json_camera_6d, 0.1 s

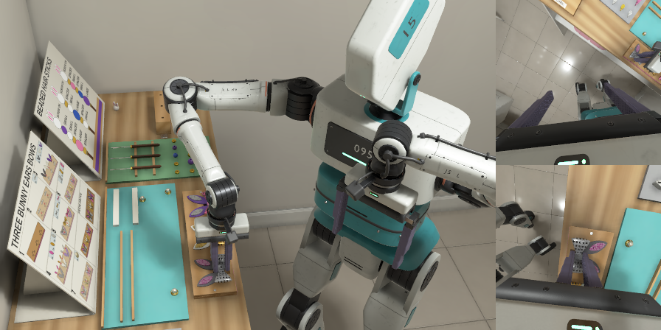R -69 262 1539, -3 76 65, -99 8 -15, 19. L 239 158 1186, -4 76 65, -77 -43 47, 128. Base. Camera 1235, 4 -76 -65
{"right": {"position": [-0.069, 0.262, 1.539], "rotation": [0.164, 0.645, -0.746, -0.986, 0.081, -0.147], "gripper": 0.019}, "left": {"position": [0.239, 0.158, 1.186], "rotation": [-0.636, 0.481, -0.604, -0.771, -0.434, 0.467], "gripper": 0.128}, "base": [0.000, 0.000, 0.000]}

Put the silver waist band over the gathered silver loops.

{"right": {"position": [-0.070, 0.267, 1.543], "rotation": [0.164, 0.644, -0.747, -0.986, 0.080, -0.148], "gripper": 0.000}, "left": {"position": [0.239, 0.158, 1.186], "rotation": [-0.636, 0.480, -0.604, -0.771, -0.434, 0.467], "gripper": 0.128}, "base": [0.000, 0.000, 0.000]}
